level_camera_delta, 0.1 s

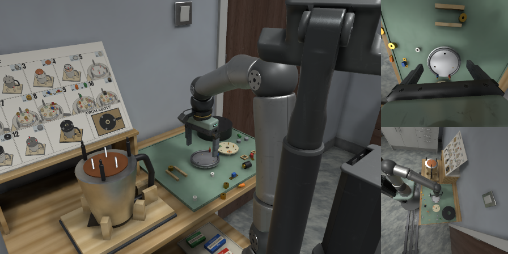R 37 543 913, 0 100 1, -75 0 66, 110. Base. Camera 620, 0 45 89, 100 0 0

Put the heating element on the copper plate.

R501510501501500500500
